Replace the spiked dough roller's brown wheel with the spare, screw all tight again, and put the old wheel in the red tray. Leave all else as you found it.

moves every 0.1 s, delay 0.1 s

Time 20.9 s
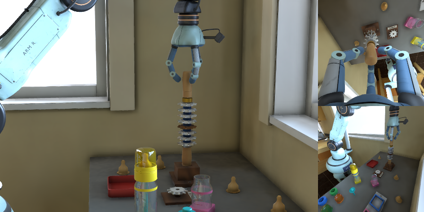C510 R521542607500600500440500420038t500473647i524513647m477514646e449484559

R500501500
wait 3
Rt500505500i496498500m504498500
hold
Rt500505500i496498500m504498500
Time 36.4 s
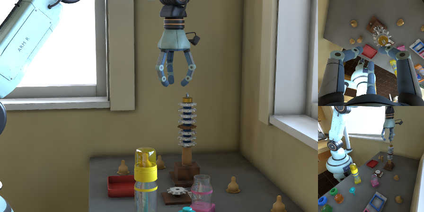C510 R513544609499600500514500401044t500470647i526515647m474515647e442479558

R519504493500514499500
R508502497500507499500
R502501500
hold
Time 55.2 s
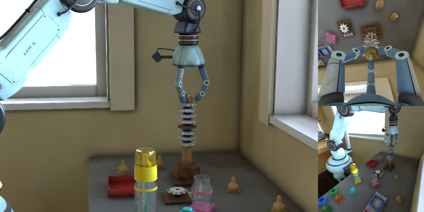C510 R521556607500600500562500578039t500472647i524513647m476514647e449484559

R500500500500557501500
R500500500500557500500
R500500500500559500500
R500500500500557500500
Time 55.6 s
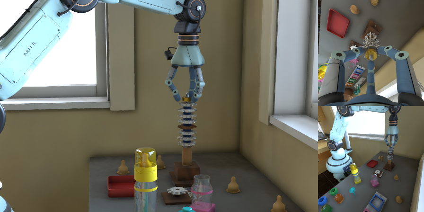C510 R521555607500600500600500503039t500472647i524513647m476514647e449484559

R500500500500558500500
R500500500500558500500
R500500500500558500500
R500500500500557500500
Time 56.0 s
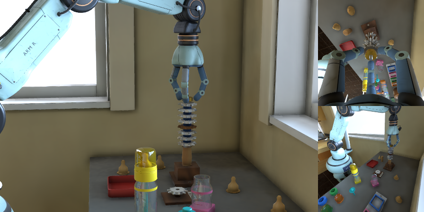C510 R521555607500600500567500425039t500472647i524513647m476514647e449484559

R500500500500557500500
R500500500500557500500
R500500500500558500500
R500500500500555500500
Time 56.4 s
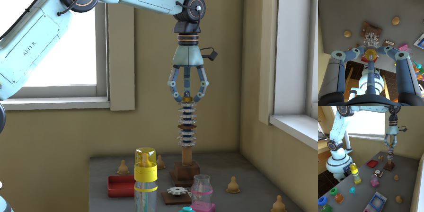C510 R521556607500600500487500401039t500472647i524513647m476514647e449484559

R500500500500535500500
hold
hold
hold
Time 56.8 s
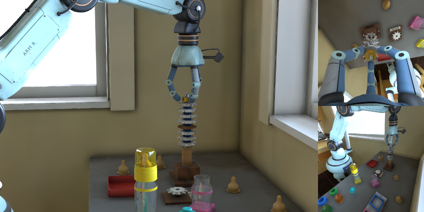C510 R521556607500600500439500421039t500472647i524513647m476514647e449484559

R500500500500500500500
Rt500505500i496498500m504498500
hold
Rt500505500i495498500m505498500
R500500500500499500500t500505500i495498500m505497500
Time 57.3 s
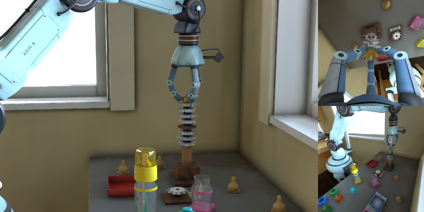C510 R521556607500600500439500421031t500477647i521512647m479512647e449484559

Rt500505500i496497500m504497500
Rt500501500i496497500m505497500
R500500500500496500500t500504498i495497497m505497497
R500500500500476500500t500508496i490494494m510494494
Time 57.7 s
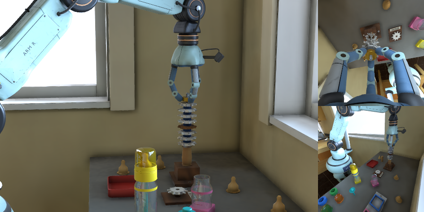C510 R521555607500600500440500420026t500479647i518510647m482510648e449484559

R500500500500455500500t500512494i486492492m514492492
R500500500500445500500t500511495i488492493m514493493
R499499500500442500500
R499499499500441500500
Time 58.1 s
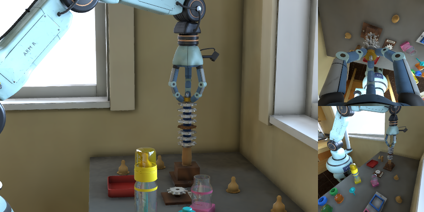C510 R521556607500600500502500400023t500480646i516510646m482510646e449484559

R500499499500442500500
R500499500500442500500
R500499500500443500500
R500499500501443500500
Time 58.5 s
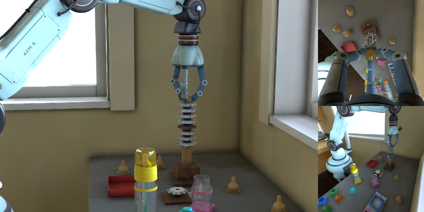C510 R521556607500600500578500437023t500480646i516510646m482510646e449484559

R500499500501443500500
R500499500500442500500
R500499500500442500500
R500499500500442500500
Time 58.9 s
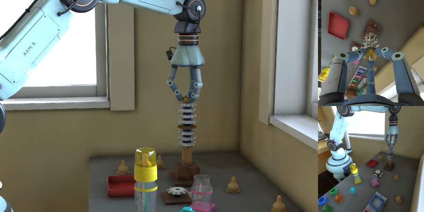C510 R521556607500600500598500519023t500480646i516510646m482510646e449484559

R500499500500442500500
R500499500500442500500
R500499500500442500500
R500499500500443500500
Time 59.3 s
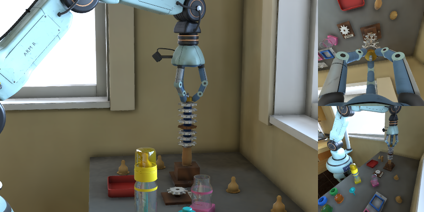C510 R521555607500600500550501587023t500480646i516510646m482510646e449484559

R500499500501441500500
R500499500501441500500
R500499500500442500500
R500499500500442500500i489492495m515493493
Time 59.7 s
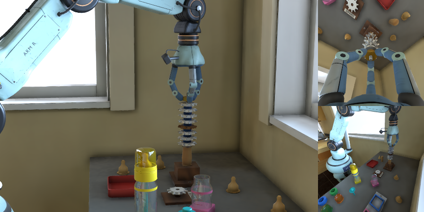C510 R521555607500600500465500594023t500480646i516510646m482510646e449484559

R499499500500442500500
R499499500500443499500
R500499500500442499500
R500499500500441500500
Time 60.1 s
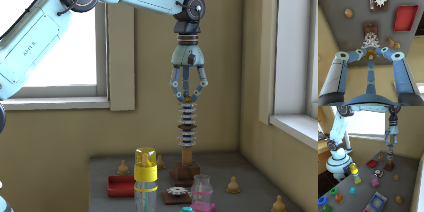C510 R521555607500600500406500535023t500480646i517510646m483510646e449484559

R500499500500446500500
R500499500500467500500i488493494
R500499500500487500500
hold
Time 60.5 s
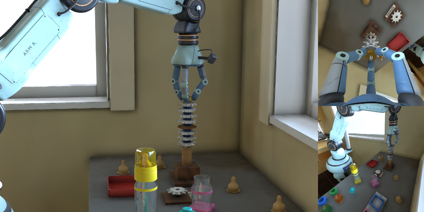C510 R521555607500600500404500473023t500480646i517510646m483510646e449484559

hold
Rt500508497i491494495m511494495
R500499500500504500500t500503499i497498499m504498499
R500499500500522500500t500499500i501501500m499501500
R500499500500542500500t500497500i503502500m497501500
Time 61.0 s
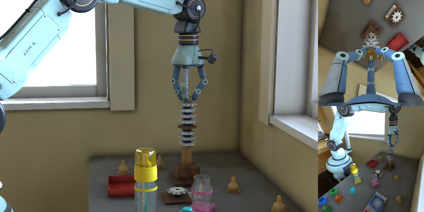C510 R521555607500600500403500474024t500480646i517510647m482510647e449484559

R500499499500551500500t500495500i504503500m496502500
R500500500500553500500t500493500i505503500m494502500
R500500500500553500500t500496500m496502500
R500500500500553500500
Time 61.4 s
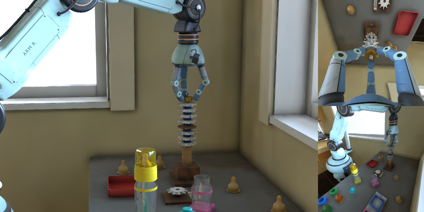C510 R521555607500600500409500542034t500474646i522513647m478513647e449484559

R500500500500554500500
R500500500500553500500
R500499500500553501500
R500499500500553501500
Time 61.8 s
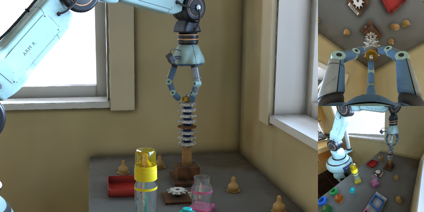C510 R521555607500600500468500595039t500473646i524514647m476514647e449484559

R500500500500553500500
R500500500500553500500
R500499500500553500500
R500499500500553500500
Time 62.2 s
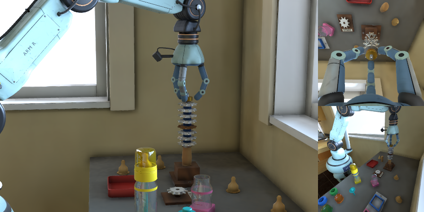C510 R521555607500600500545500589039t500473646i524514647m476514647e449484559

R500500500500553500500
R500500500500549500500
R500500500500530500500
R500500500500510500500
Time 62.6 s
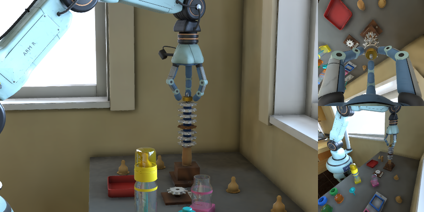C510 R521554607500600500595500531039t500473646i524514647m476514647e449484559

hold
hold
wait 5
Rt500505500i495497500m505497500
hold
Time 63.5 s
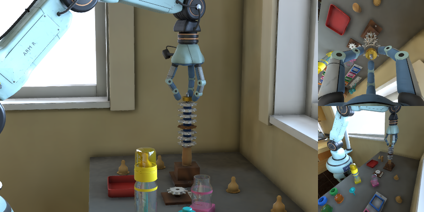C510 R521554607500600500597500522039t500473646i524514647m476514647e449484559

Rt500505500i495497500m505497500
Rt500505500i495497500m505497500
R500500500500499500500t500505500i495497500m505497500
R500500500500495500500t500501500i498499499m502499499
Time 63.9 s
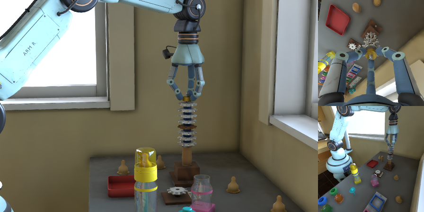C510 R521554607500600500597500523026t500479647i518511647m482511647e449484559

R500501500500478500500t500504498i493496497m506496497
R500501500500459500500t500508496i489493494m512493494
R500500500500449500500i490493495m511495495
R500500500500448500500m512495495
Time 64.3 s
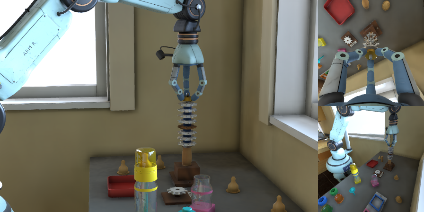C510 R521555607500600500580500561024t500480646i517510647m482509647e449484559

R500500500500447500500t500509496i489493494m513494493
R500500500500447500500t500510496i488492494m515493493
R500500500500446500500t500508496i489493494m513494493
R500500500500447500500t500510496i488492494m514493493
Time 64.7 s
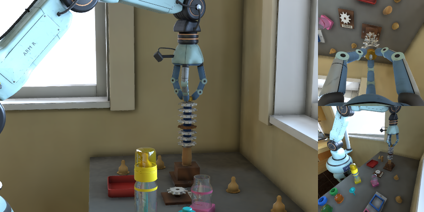C510 R521555607500600500512500599023t500480646i517510647m483509647e449484559

R500500500500447500500i487492493m515493492
R500499500500447500500
R500499500500446500500m515493493
R500500500500447500500
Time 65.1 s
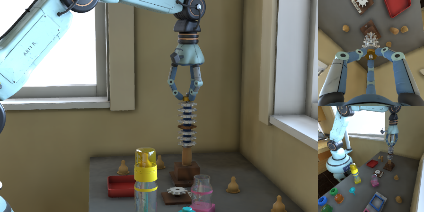C510 R521555607500600500438500578023t500480646i517510646m483510647e449484559

R500500500500446500500
R500499500500446500500
R500499500500447500500
R500499500501450500500
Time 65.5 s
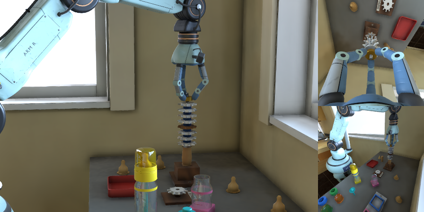C510 R521554607500600499400500510023t500480646i517509646m483510647e449484559

R500498500501469500500
R500496500500489499500
R500493500
R500491500500500500500
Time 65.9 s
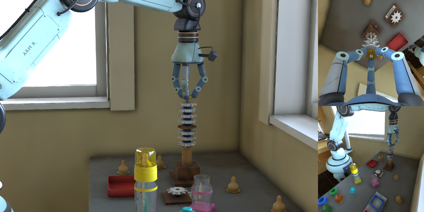C510 R521553607500600500404500472023t500480646i517509646m483510647e449484559

R500494500
R500498500
hold
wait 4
R500493500
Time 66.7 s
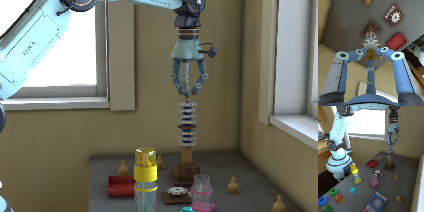C510 R521551607500600500404500472023t500480646i517509646m483510647e449484559

R499486498500501500500
R495485492500504500500
R490488484500509500500t500510495m514492493
R482492473500515500500
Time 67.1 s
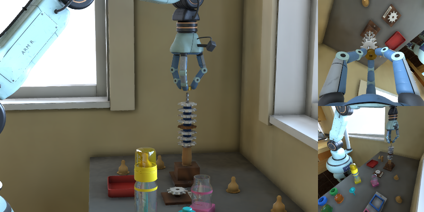C510 R519546604500600500403500477023t500480646i517509646m483510647e447482558

R476497463500520500500
R472500457500523500500
R472502456500525501500
R471505456499526501500
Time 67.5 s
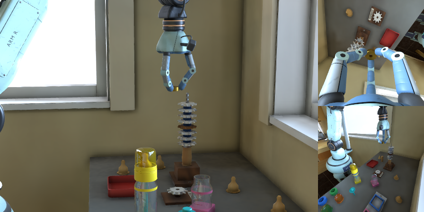C510 R509545588501600501400501507023t500480646i517509646m483510647e436472548

R472508456499525501500
R472512456499525500500
R473516458500525500500
R475522462500525500500
